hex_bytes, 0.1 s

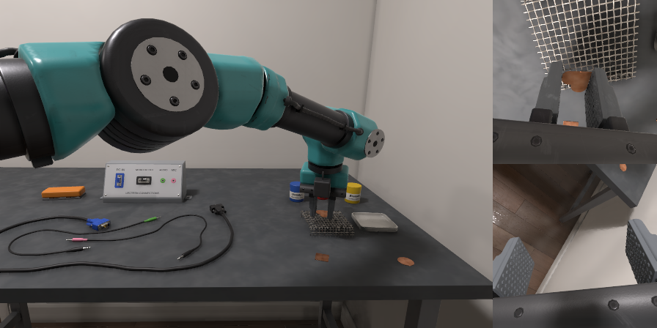R 219 90 121, -12 65 75, 63 -53 56, 94. L 173 256 613, 6 98 17, 94 0 -34, 26. Camera 310, 0 24 97, 100 -1 0

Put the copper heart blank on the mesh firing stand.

8008008008008008000008157EB81A7FD81681ABE6
